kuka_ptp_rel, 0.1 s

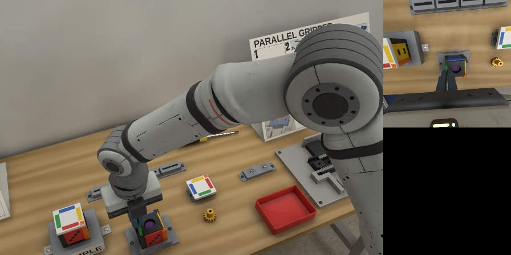R joints -58 26 108 0 47 46, 325 426 891, 0 -1 -100, 21 -98 1, 3. Torso joints 430. Camera -118 400 1584, 70 -15 -69, -21 -98 0

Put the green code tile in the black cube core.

PTP_REL {A1 0.05, A2 0.07, A3 0.29, A4 0.00, A5 -0.37, A6 -0.04}
GRIP(0.0)
